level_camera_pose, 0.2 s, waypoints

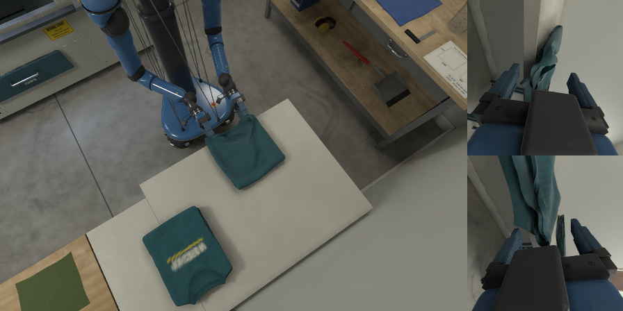R -114 1219 488, 51 17 -84, 9 -99 -14, 94. L 57 1217 595, 46 17 -87, 8 -99 -15, 94. Base. Camera 1243, 0 95 30, 100 0 0
R471805372551517416509401486094 L514804399546517413508401485094 B500500500

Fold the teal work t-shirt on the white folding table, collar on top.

R473805369550517415509401485094 L516804396545517412508402484094
